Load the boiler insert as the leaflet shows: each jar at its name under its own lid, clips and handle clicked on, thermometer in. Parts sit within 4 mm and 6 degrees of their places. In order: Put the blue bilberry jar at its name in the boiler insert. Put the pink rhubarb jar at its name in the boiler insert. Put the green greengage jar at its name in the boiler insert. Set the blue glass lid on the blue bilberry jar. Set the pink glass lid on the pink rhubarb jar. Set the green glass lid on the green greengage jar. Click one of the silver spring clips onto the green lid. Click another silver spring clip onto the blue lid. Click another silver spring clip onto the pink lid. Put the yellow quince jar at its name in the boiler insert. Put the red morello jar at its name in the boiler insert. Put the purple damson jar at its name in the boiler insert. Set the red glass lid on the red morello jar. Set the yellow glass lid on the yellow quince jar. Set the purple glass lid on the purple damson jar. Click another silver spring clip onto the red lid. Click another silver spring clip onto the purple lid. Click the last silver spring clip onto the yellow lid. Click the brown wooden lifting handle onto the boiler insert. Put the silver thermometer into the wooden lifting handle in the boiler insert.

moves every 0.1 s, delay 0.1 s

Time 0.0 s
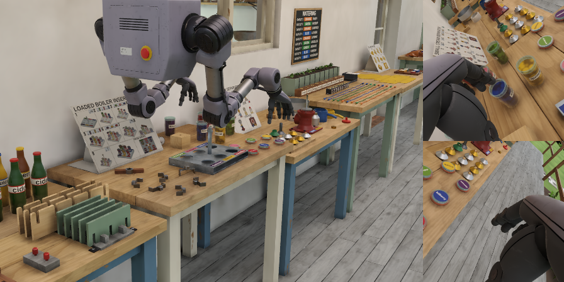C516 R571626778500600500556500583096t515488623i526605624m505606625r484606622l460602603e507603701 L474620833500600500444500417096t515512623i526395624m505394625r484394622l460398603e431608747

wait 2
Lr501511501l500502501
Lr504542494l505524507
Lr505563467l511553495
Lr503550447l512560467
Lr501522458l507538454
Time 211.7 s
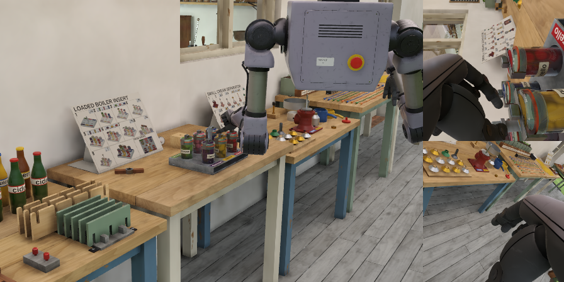C516 R685598757500600506506494600096t515488623i526605624m505606625r484606622l460602603e681606670 L511637777432559544462522410013t514474624i522437625m505455563r488458556l472460552e537616655

L457492485498491488500m500500506r500501506l500501505
L452500483498491488500m500500506r500501505l500501504
L452505483497491488500r500501504l500501503
L453508483497490488500l500500502
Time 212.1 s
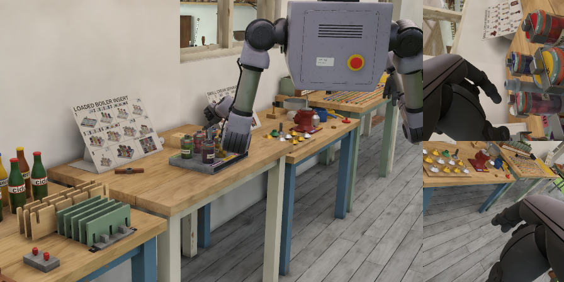C516 R685598757500600506506494600096t515488623i526605624m505606625r484606622l460602603e681606670 L494633770438571534477525406019t514477624i522431625m505456571r489459564l473462558e519613652

L454509484498490488500m500500501l500500501
L453511484498491488500
L453512483498491489500
L454513484497491489500
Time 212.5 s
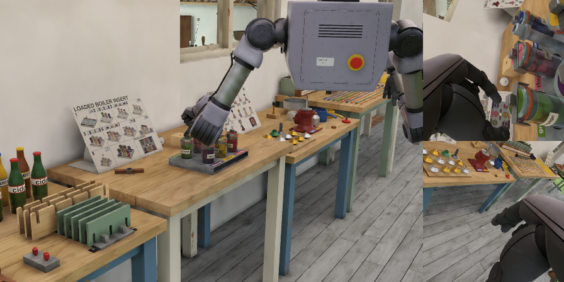C516 R685598757500600506506494600096t515488623i526605624m505606625r484606622l460602603e681606670 L473638762449583523495524403019t514477624i522431625m505456574r489460566l473462559e495603647

L454515484497491488500
L454516484498491488500
L454519483498491488500
L458524485498491488500
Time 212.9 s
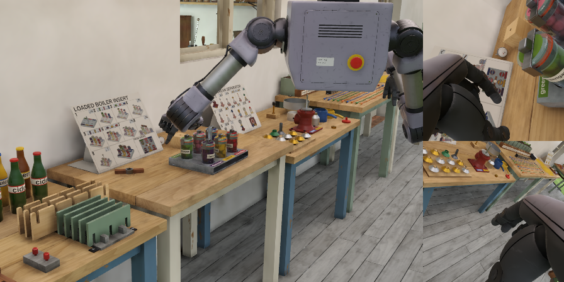C516 R685598757500600506506494600096t515488623i526605624m505606625r484606622l460602603e681606670 L454645755463592513512519403019t514477624i522431625m505456574r489460566l473462559e479590645

L464527488498491489500
L475528492498493490500
L486525495498495493500
L495515498499497497500
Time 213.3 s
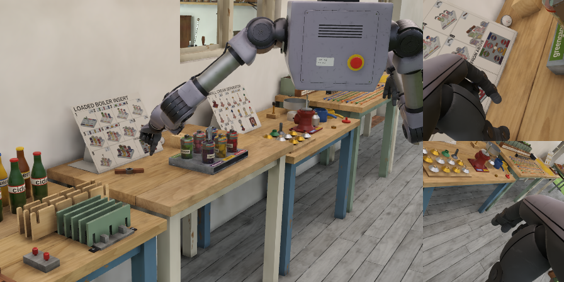C516 R685598757500600506507494600096t515488623i526605624m505606625r484606622l460602603e681606670 L438656749478597507527513405019t514477624i522431625m505456574r489460566l473462559e476587648

hold
L500500500
L500500500500500500500
L500500500
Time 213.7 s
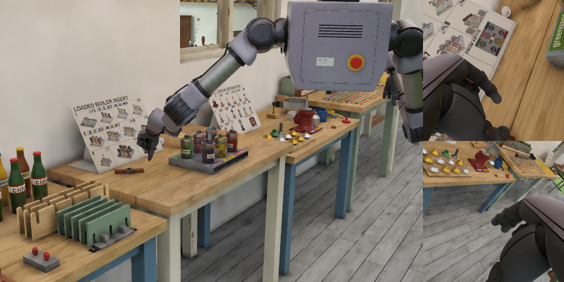C516 R685598757500600506506494600096t515488623i526605624m505606625r484606622l460602603e681606670 L437660749481598505530511405019t514477624i522431625m505456574r489460566l473462559e477589650

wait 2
Lt500504501i500495501m500500504
Lt500514502i502483502m500495522
Lt500526501i503472501m500475543
Lt501529498i503472498m500451543
